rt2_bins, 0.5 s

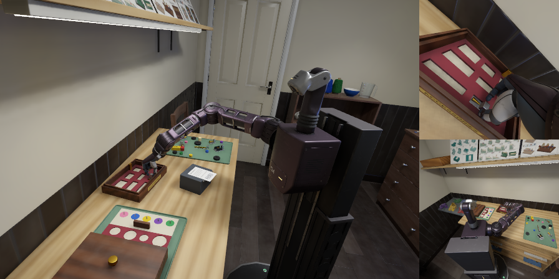R 577 -332 31, -11 5 -99, 85 -50 -12, 11, tips 13 23 105, 13 56 105, 6 38 53, -9 36 47, -18 35 43. Base. Camera 583 670 669, -25 -88 -41, -97 23 8

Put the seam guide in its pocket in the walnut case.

0 123 111 156 126 127 111 216 128 128 128 128 128 129 128 127 132 128 128 131 128 127 131 128 128 128
